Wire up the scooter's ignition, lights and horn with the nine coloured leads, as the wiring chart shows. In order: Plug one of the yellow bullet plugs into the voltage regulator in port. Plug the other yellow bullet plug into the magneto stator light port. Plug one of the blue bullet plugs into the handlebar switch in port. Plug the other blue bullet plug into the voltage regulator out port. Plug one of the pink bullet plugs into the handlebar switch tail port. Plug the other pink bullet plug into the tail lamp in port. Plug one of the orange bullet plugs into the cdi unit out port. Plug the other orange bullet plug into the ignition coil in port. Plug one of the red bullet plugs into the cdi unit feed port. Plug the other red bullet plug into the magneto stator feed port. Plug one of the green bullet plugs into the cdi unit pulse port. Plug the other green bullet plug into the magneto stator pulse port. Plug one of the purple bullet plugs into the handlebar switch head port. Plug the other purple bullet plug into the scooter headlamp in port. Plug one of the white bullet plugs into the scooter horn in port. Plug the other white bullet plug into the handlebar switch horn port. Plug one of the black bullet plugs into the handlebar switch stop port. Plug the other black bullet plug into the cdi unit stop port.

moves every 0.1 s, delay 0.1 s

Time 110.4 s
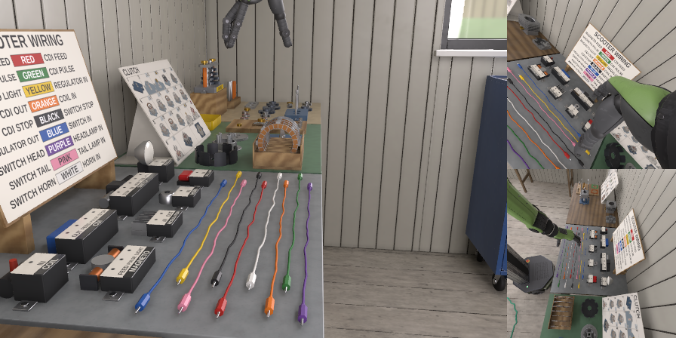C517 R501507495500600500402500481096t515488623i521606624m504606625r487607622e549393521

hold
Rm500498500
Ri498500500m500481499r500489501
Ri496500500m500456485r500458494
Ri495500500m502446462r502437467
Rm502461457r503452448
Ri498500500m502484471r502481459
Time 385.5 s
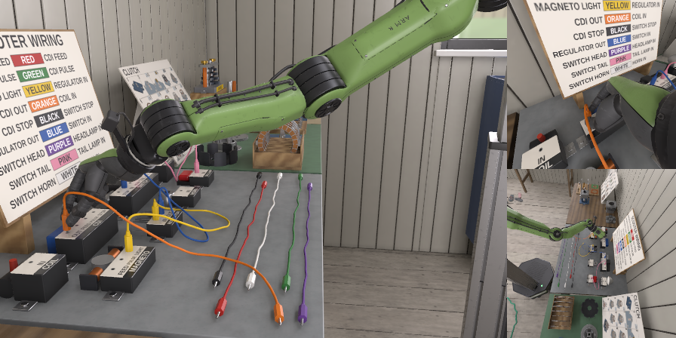C517 R425574426451580464440499580003t514535624i516561625m506545563r490543556e526526463

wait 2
Rt500499500m500500501
Rt501497500m500501503r500498504
Rm500498506r500499505
Rm500499504r500499505
Rt501498501m500497505r500499505
R499499500500501500500i499500500m500499504r500499505
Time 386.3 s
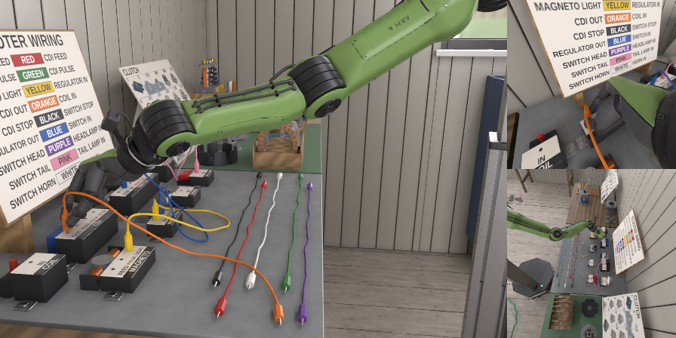C517 R425573426451580464440499580006t514532624i516562625m506544568r490542561e526526463

R499498500t500503500i500496500m500500505r500499504
R499499500t500505500i500495500
Rt500505500i501494500
Rt500499500i501494500
Rt501512496i502488495m500500499r500500499
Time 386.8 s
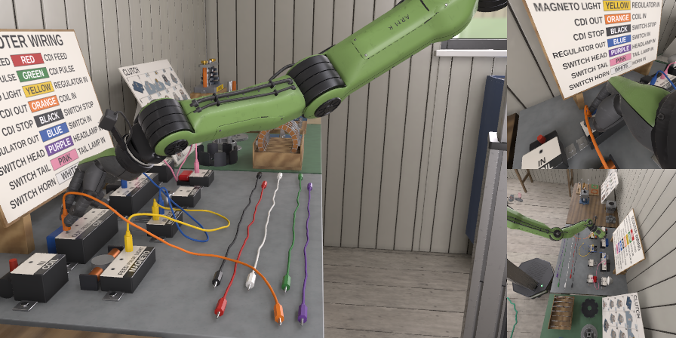C517 R425573426451580464440499580002t515534625i516559626m506543574r490540566e526526462

Rt503525490i504477489m500500497r500500497
Rt505536483i506470482
R501502499500500500500t505534483i506470483m500500497r500500497
R501504499500499500500t505534483i506469483m500500497r500500497
R501506500500498500500m500500497
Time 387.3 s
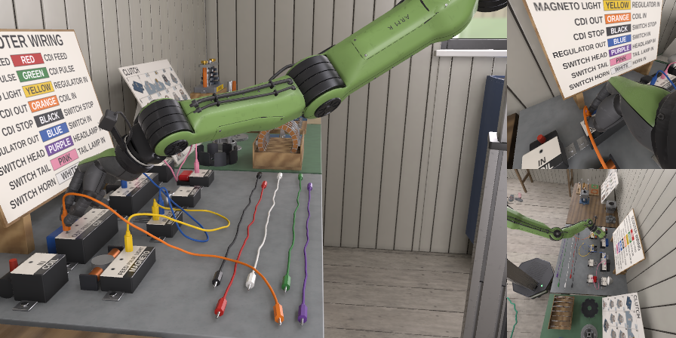C517 R425573426451580464440500580000t515536624i517556625m506544571r490540563e526526462

R501508500t505533484m500500497r500501497
R501511500500499499500
R501513500500498499500m500500497r500501497
R501514500501498499500
R502515500m500500497r500501498
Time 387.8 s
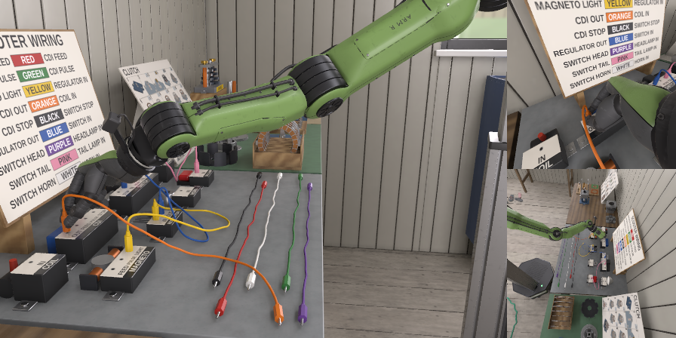C517 R425574426451579462438499578000t515536624i516556625m506544566r490541558e526526462

R501514500
hold
Ri506468482m500501499r500501499
hold
R501510500
R500504500501501499500
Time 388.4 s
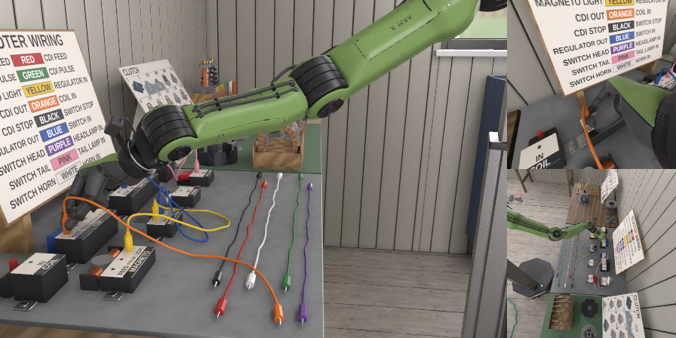C517 R425575426452579462437499578000t516536624i517556625m506545563r490543556e526527462

R499498500501503499500
R499497499
Rt503525489i504475488
R500498500t502509497i501491497
Rt501499500i500501500
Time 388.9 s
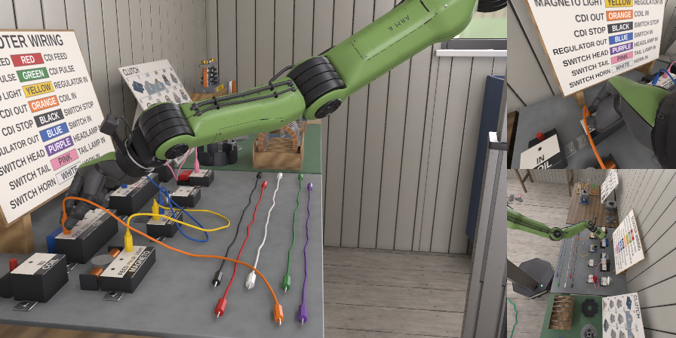C517 R425575426452580464439499579000t514536624i517557625m506545563r490543556e526526462

Rt501498500i500502500
Rt501497500i500503500
R500499500t501497500i500503500
hold
Rm500498503r500498504
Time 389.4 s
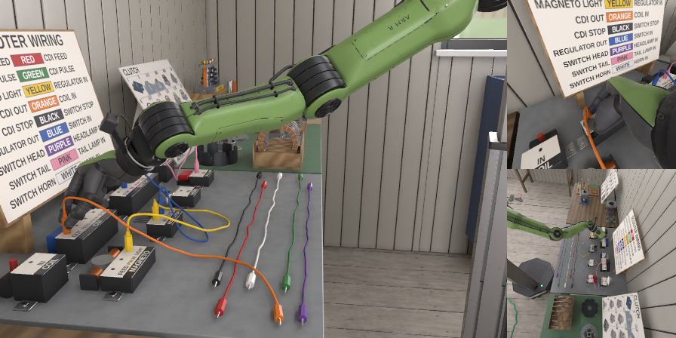C517 R425574426452580464439499579006t515531624i516561626m506545563r490543556e526526462

R501500500500501500500i499501500m500497505r500499505
R503496502501502500500i499501500m500499507r500499505
R506491504502503501500r500499505
R510484506503504502500r500499505
R513478507503505503500m500500502r500499504
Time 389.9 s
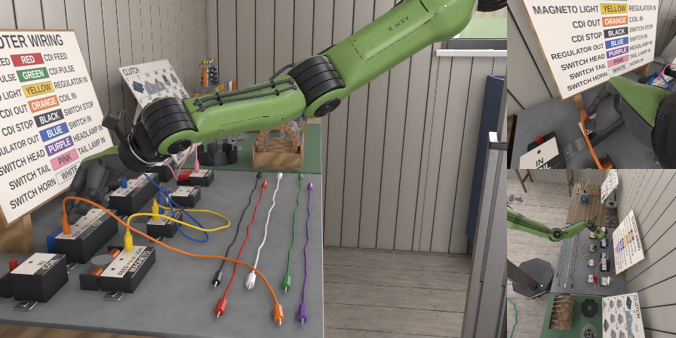C517 R426572427450580467442498581007t515531624i515563626m507543570r490541563e526526464

R514469503504504504500m500500502
R515463497505501504500m500500502
R521470486505495504500m500500502
R528482477506488503500m500501502
R532492473506484502500
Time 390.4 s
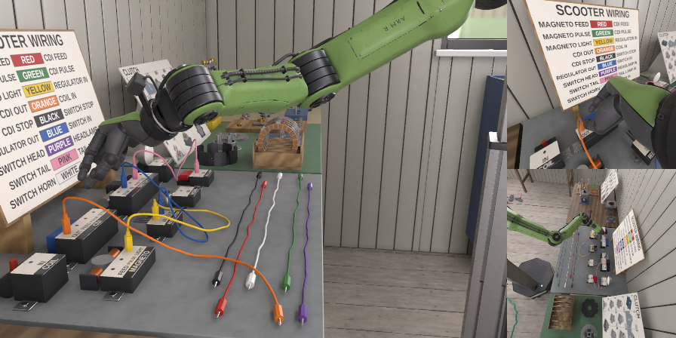C517 R436557425445578472441487580007t515531624i515563626m507543573r490540566e526524474

R532496473505484502500
R531500474504484501500
R530502475504483500500
R529505476504483500500
R528506479504485500500
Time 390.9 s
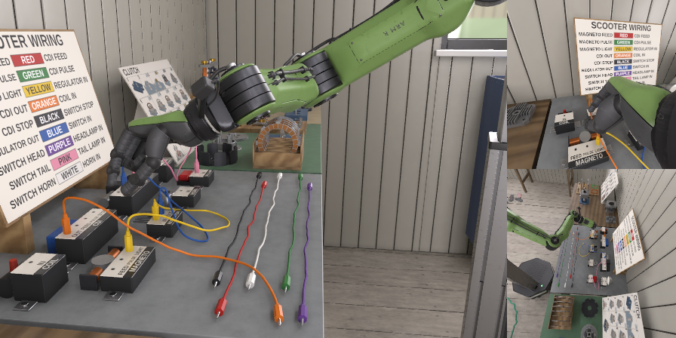C517 R453555412452580464421479557007t515531624i515563626m507544574r490540566e528524481

R526506482504486499500
R523506484503488499500
R519506487502490499500
R515505490501492500500
R509503494501495500500
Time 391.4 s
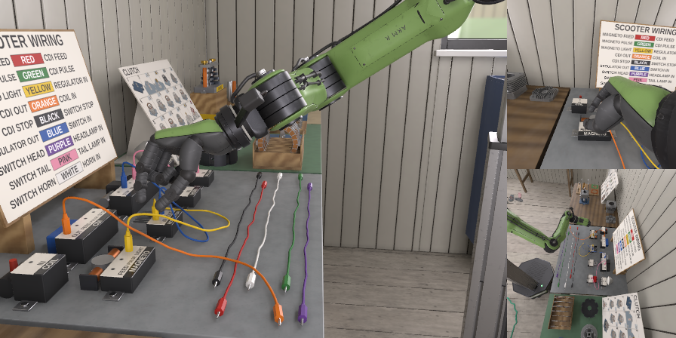C517 R465558404461583459410477537007t515531624i515563626m507544574r490540566e530527485

R504501497
hold
hold
Ri500501500
Rt499495501i499507501
Rt499482503i498520502
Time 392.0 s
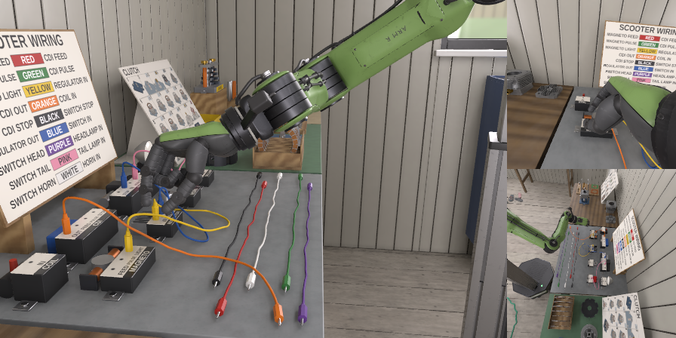C517 R467558402463583458409476534007t515531624i515563626m507544574r490540566e531527485

Rt499469501i499531500
Rt501466498i500532497
Rt501475496i501522496
hold
hold
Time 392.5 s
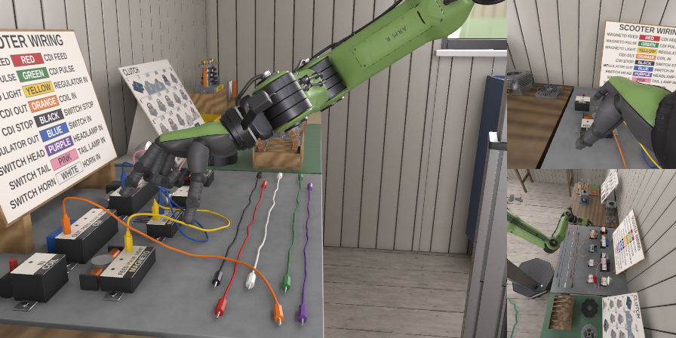C517 R467558402463583458409476534065t515493624i514602625m507544574r490540566e531527485

hold
hold
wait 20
R510505495500496499500t500512502i500489502
R520511491501491499500t500516500i500484500
R529516487502488498500t500516496i500485496
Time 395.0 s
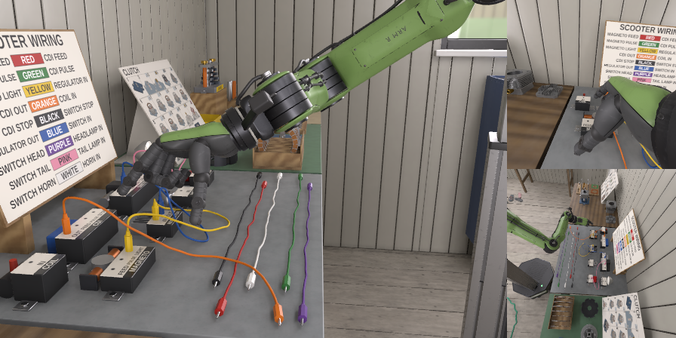C517 R468559402464583457408477532067t515491623i515602625m507544574r490540566e531528485

R535518485502486497500t500512490i500488488
R539521484500486496500t501512484i501488484
R540523484499486496500t501511487i502490488
R539524485498487495500t501513492i502490494
R537524487498488495500i501491499
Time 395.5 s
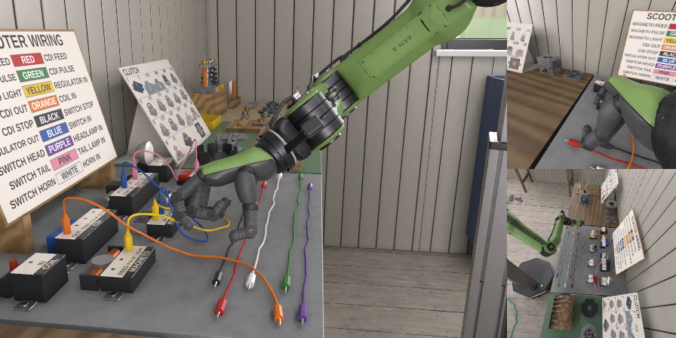C517 R487569394480585452402482509029t516516609i516576609m507544574r490540566e538535488

R533522489498490496500t501509499i500495500
R529520491498492496500i500495500
R525517493498493497500t499496500i500498499
R520514494498495497500t500502499i502491497m500500497r500500498
R512508497t500501500i500499500m499500500r500500501
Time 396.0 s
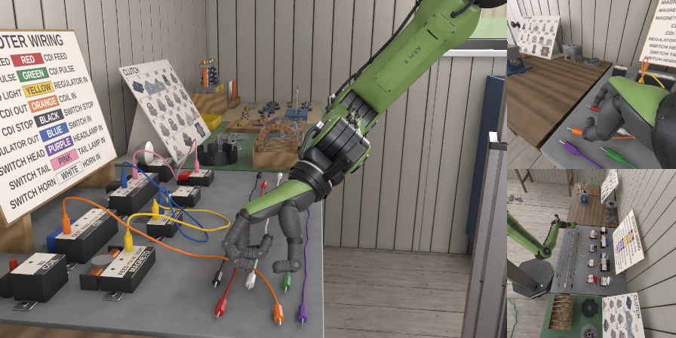C517 R504580389495585447401489492014t517526606i517567607m507544574r490540566e549543489

R505503499r500500501
Rt500502499i500499500m500500501r500500501
Rt500501501i499501501m500500501
R500501501t500500501
R499507504500500500500i500502501
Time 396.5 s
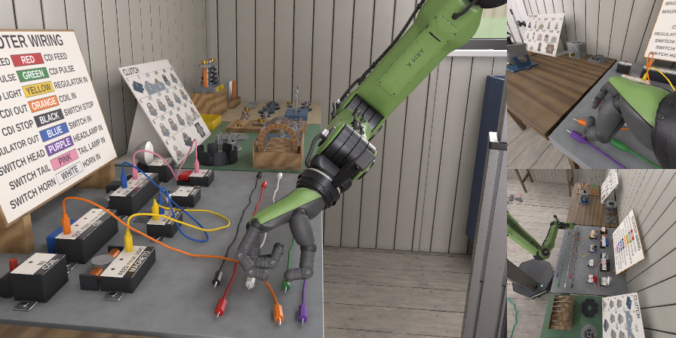C517 R507582388498584446401491490010t517529606i518564607m506544574r490540566e551545489

R499513507500500499500
R499517504500500498500
R500518500500499498500
R500516498
R500511498
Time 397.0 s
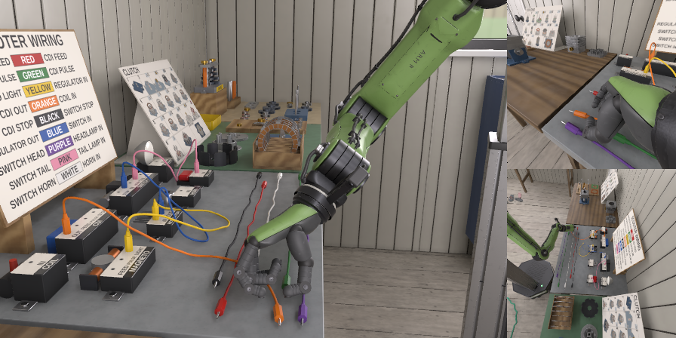C517 R507590389500584446401493489011t517528607i518566608m506544575r490540566e553546489

R500505496
R500501492
R501500489
R500500489500500500500
R500503493t501500500
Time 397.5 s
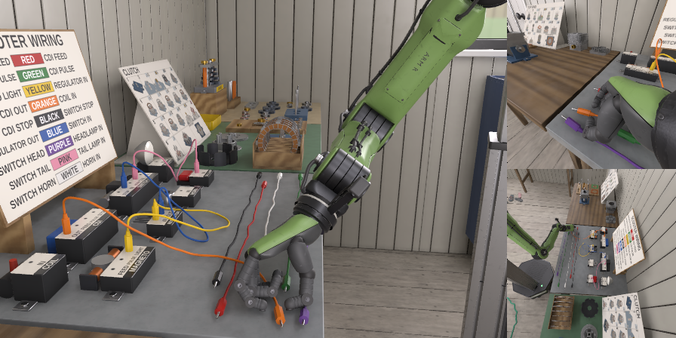C517 R507592386501584446401494489011t517528607i518566608m506544575r490540566e555549486

R500506498500499500500
hold
Rt499504501i500495500
hold
Rt499502501i501495500
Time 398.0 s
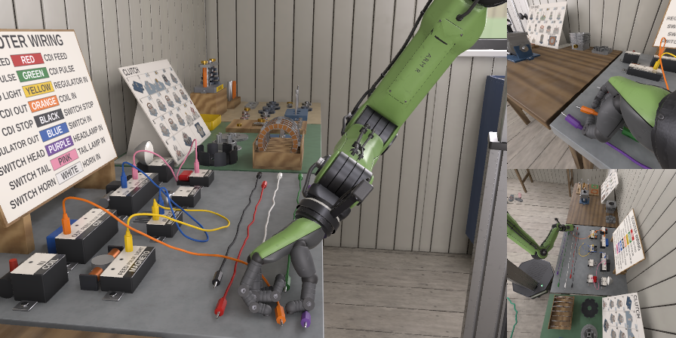C517 R508593385502584446401494487006t519532605i518563608m506544575r490540566e557550484

Rt499501501i501495500
R494503500t499501501i501495500
Rt499502501i500495500
Rt499500500i500498498
Rt499505499i501494497m500500497r500500498
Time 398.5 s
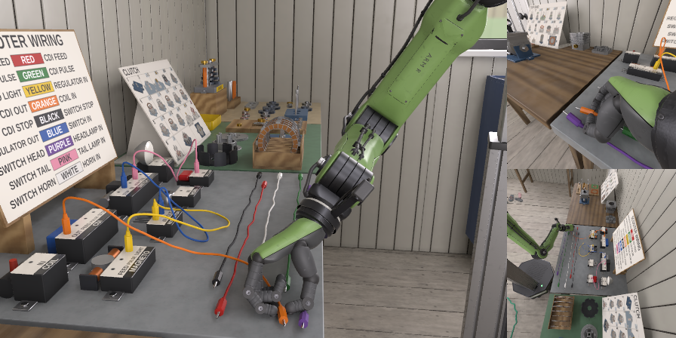C517 R508593385502584446401494488002t519533606i519557609m506544575r490540566e557550484

R495503500t500509497i502491495r500500497
Ri502491495m500500497r500500497
R496501500t499509496i501491495m500500497r500500497
R496497500m500500497r500500497
R496491500501501501500m500500497r500500497
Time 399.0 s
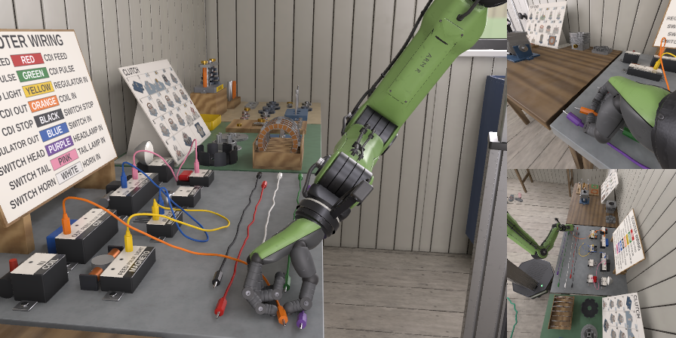C517 R508593385502584446401494488000t519534605i519556608m506544570r490540562e557550484

R498484500500501502500t500509496m500500497r500501497
R500478500t500506498i501493497m500500497r500501497
R501473500499501502500t501504499i501495498m500500497r500501497
R500477500499501502500m500500497r500501498
R500489500m500501498r500501499
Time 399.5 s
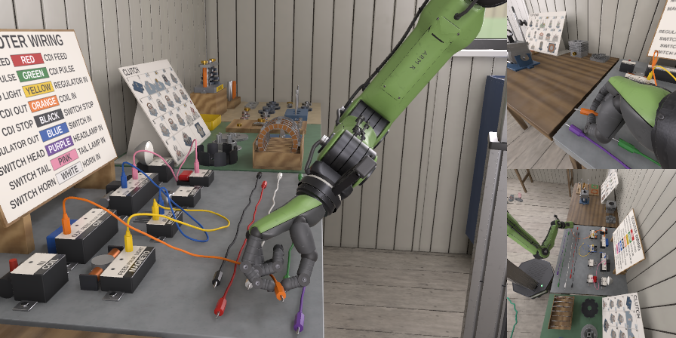C517 R507582385498584446401491490001t518534606i519556608m506544565r490542557e553548485

Rt500504498
R500500500
hold
R498498503502500501500
R494493509506500504500
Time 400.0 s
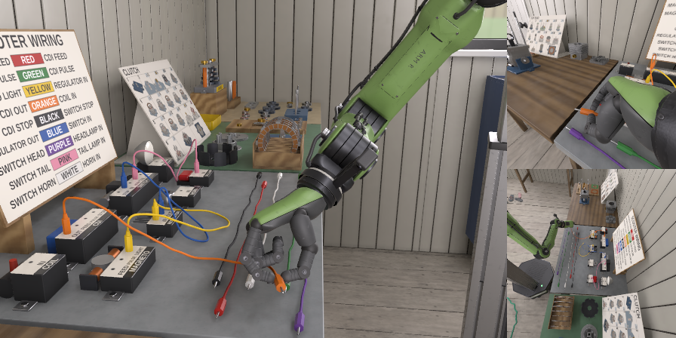C517 R507581385497584446401490490001t517534606i519556608m506545564r490542557e552547486

R490489516510500506500
R488486520513501507500
R487485523515501508500
R486484523516501508500t501505498
R485485524516501508500t501504498
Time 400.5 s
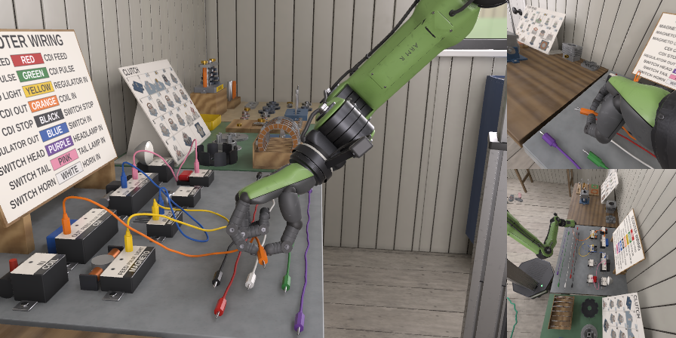C517 R501575395486593465403481488001t517534606i519556608m506545564r490542557e545540489

R485485525516502508500t501505498r500501500
R486486525516502507500t500504498
R486486525517502507500t500505498
R486486525517502507500t500504498
R486487526517502506500
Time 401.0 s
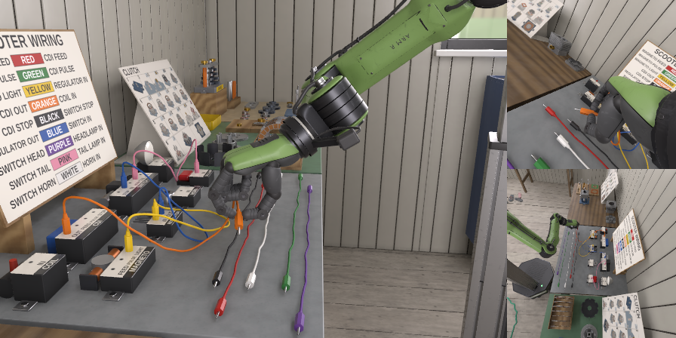C517 R492567410473596494405472483001t517534606i519556608m506545564r490543556e537531491

R487487526517503505500
R487487526517503505500
R486486526517503505500
R486487527518504504500
R487487527517504504500
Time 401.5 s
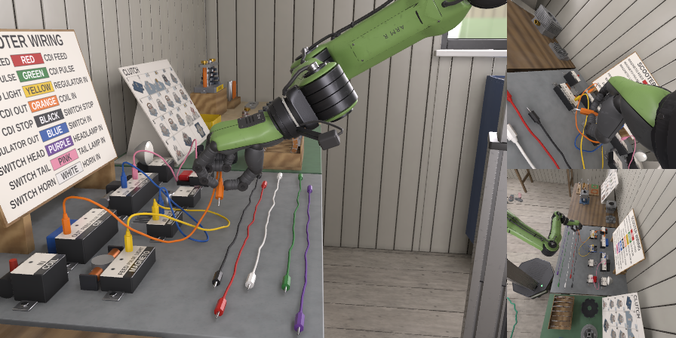C517 R484560425464590525407469479001t517534606i519556608m506545564r490543556e531522493

R488487526516504503500
R489488524516504502500
R490489521514504502500
R491490518511504502500
R493492515510503501500
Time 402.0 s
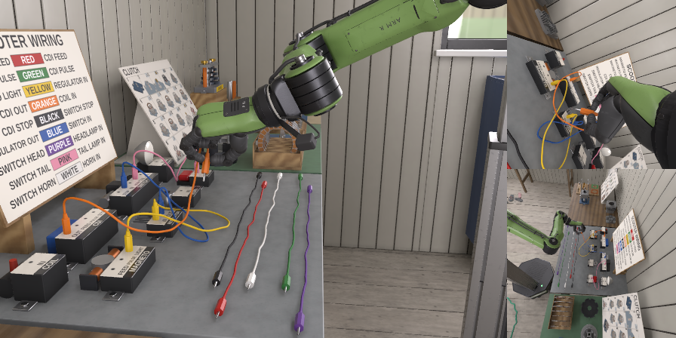C517 R478553438463577551407471477001t517534606i519556608m506545564r490543556e527515493

R496494510507502501500
R498497505
hold
hold
hold
B503500501
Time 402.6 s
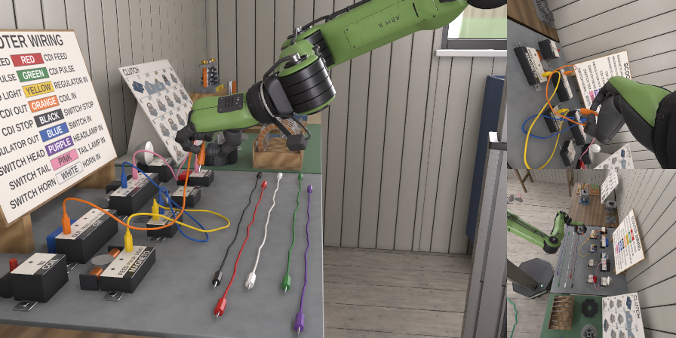C517 R476551442463573558407471477001t517534606i519556608m506545564r490543556e526513493

B511500503
B522500506
B534500509
B545500511
B554501514
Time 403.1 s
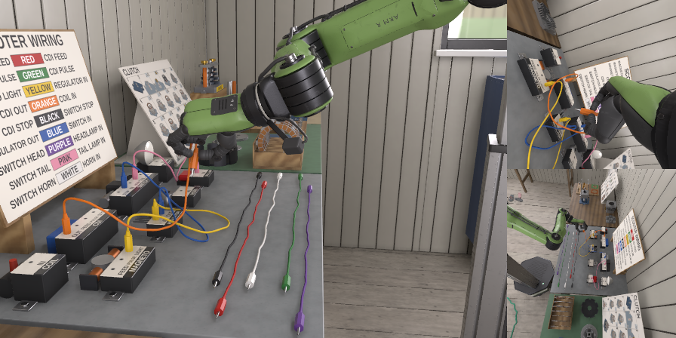C517 R474551432462573557407471476001t517534606i519556608m506545564r490543556e522513484

B560501516
B564501516
B566501515
B566501516
B563501516
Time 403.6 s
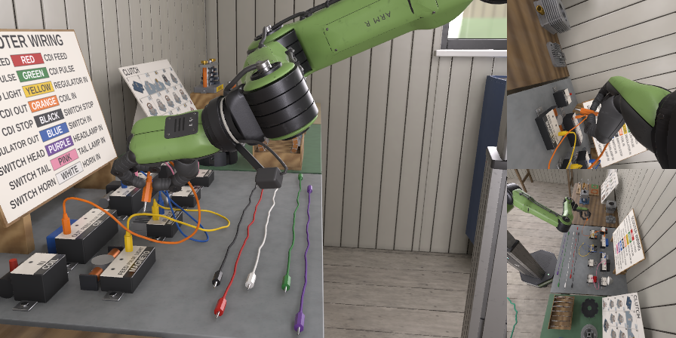C517 R463551393459573555409471470001t517534606i519556608m506545564r490543556e509513447

B558501515
B551501512
B543500509
R501499501500500500500 B532500507
R501499502 B520500506
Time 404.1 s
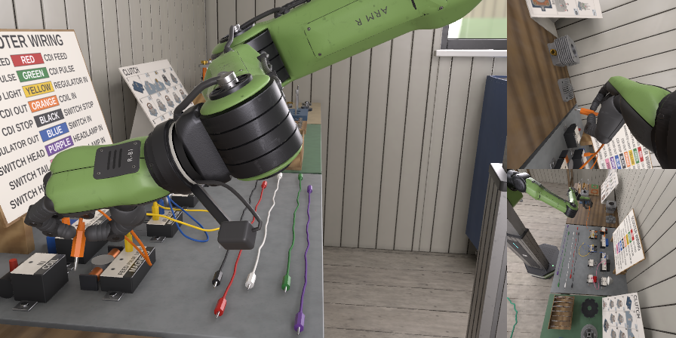C517 R455551356457573553410472466001t517534606i519556608m506545564r490543556e498513413

hold
hold
hold
hold
hold
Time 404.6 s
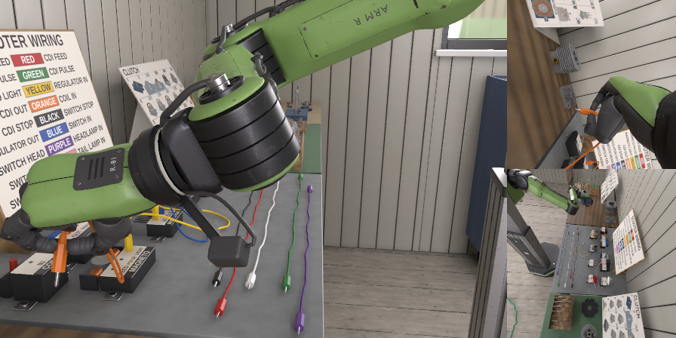C517 R455551350456573553411472465001t517534606i519556608m506545564r490543556e497513407

hold
hold
hold
hold
hold
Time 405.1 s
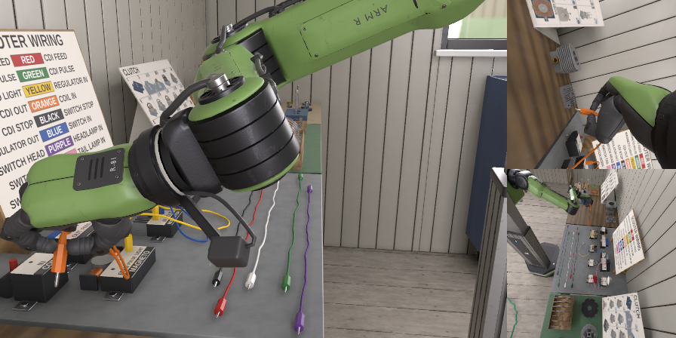C517 R455551350456573553411472465001t517534606i519556608m506545564r490543556e497513407

hold
R496500507504502500500
R491501515509504500500
R487502522512507499500
R484502526514508499500
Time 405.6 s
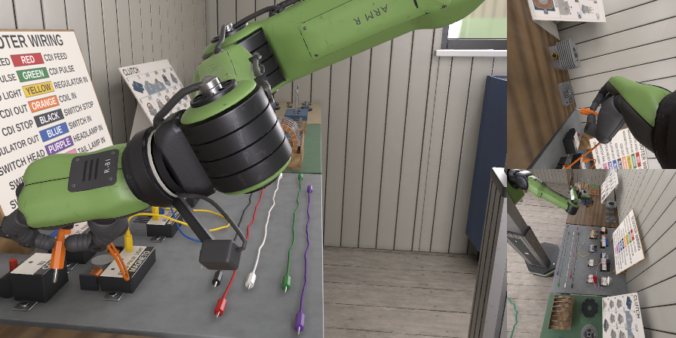C517 R453551353458569558410474466001t517534606i519556608m506545564r490543556e497513407

R482502528514509499500
R481501531515510498500
R480502532514511497500
R479503533512512497500t501505498
R477504534510513497500t501506498i501494497
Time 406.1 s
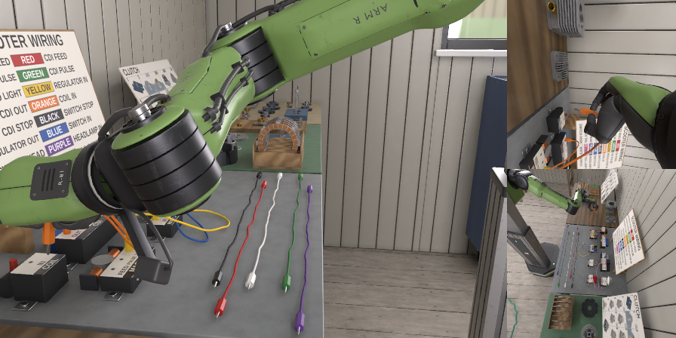C517 R443552369472553580404485477001t517534606i519556608m506545564r490543556e497513407

R475506536508515496500t501507497i501493496
R473508536505516496500t501508496i501492495m500500499r500500499
R472509535501515497500t502509496i502491495
R473510533499513497500
R475512530497511497500
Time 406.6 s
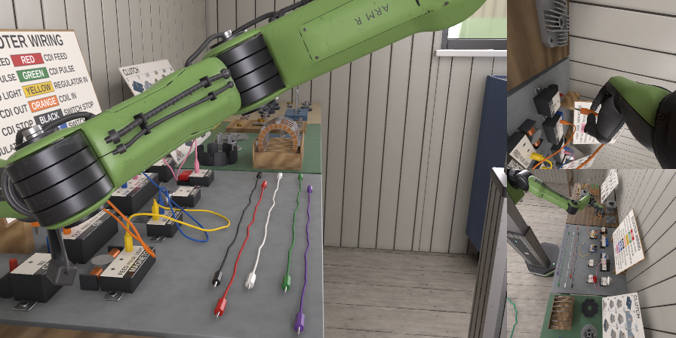C517 R431555389500543590400493503001t518535606i519556608m506545563r490543556e497515402

R479514526496508498500
R483516522495505498500
R489520514496500499500
R496523505497496500500
R499522501498494501500t501508496i501492495
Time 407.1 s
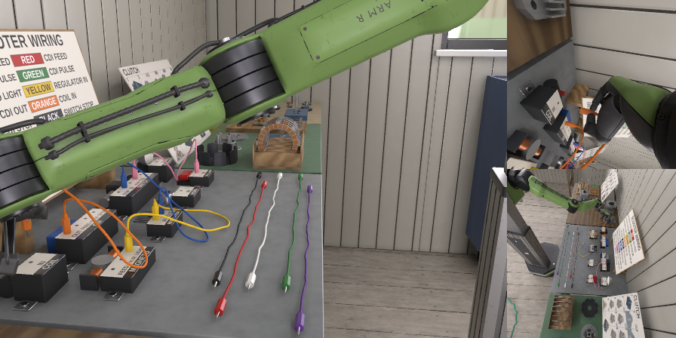C517 R421563402515548586401499517001t518535606i519556608m506545563r490543556e496517396

R500516500498495501500t500505498i500495497
R500509499t500504498i500496498
hold
Rm500500501r500500501
hold
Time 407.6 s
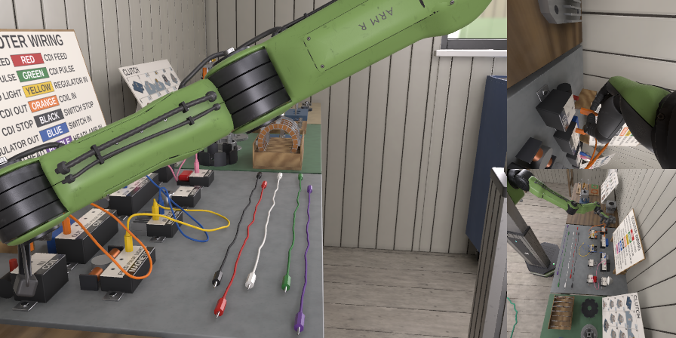C517 R421571402509551586401499511001t518534606i518556608m506545563r490543556e498520398

hold
R500501500
R501502499499501500500
R501502499499500500500
R500502499
R500503500500498500500
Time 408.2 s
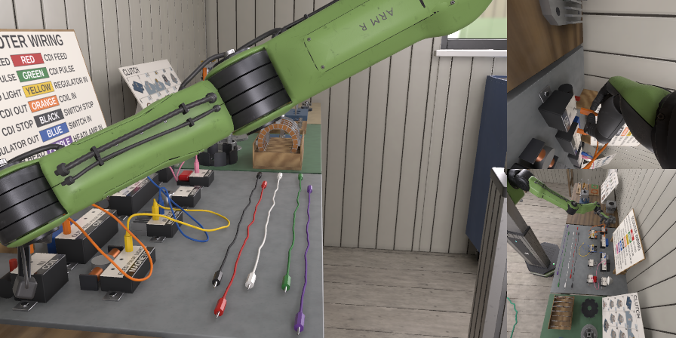C517 R421572402509551585401499511001t518534606i518556608m506545563r490543556e498520397

R501504500500498500500
hold
R500501500
hold
hold
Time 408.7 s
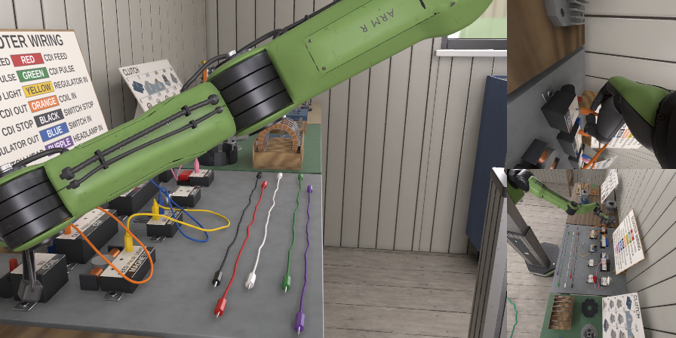C517 R421573402507552585400499509001t518534606i518556608m506545563r490543556e499521398

R500502500500499500500i501494497
R500504500500498500500t501505498
R501505501500498500500t501506498
R501506501500498500500t501507497i501492496m500500499r500500499
R501504501t502508496i502491495
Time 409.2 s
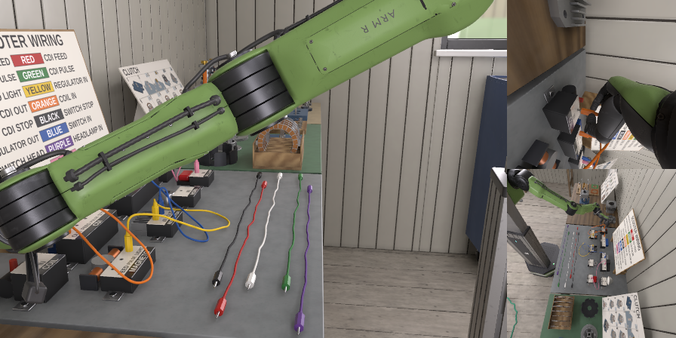C517 R421574402505552585400499507001t517535606i518556608m506545563r490543556e499521399

R500501501t502509496i502490495
R500499500500501499500t502510495i502489493
Rt502511495i502488493
R500500500500500500500t501510495i502490494
Rt501509496i501491495
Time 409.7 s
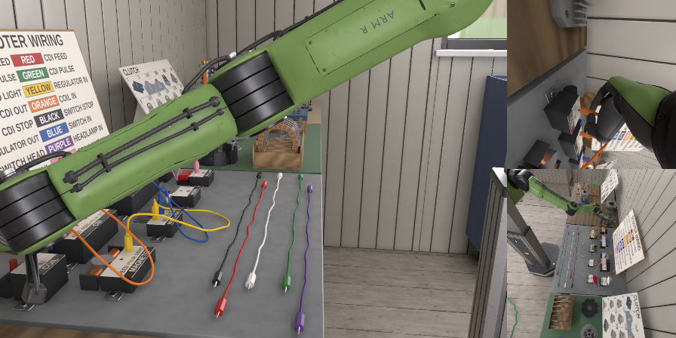C517 R420574402506552586400500507001t518535606i520556609m506545563r490543556e499521398

Rt501510495i501489493
Rt501506497i501493496
Rt501504498i500495497
Rt500501500i498498499
Rt500499500i500501500
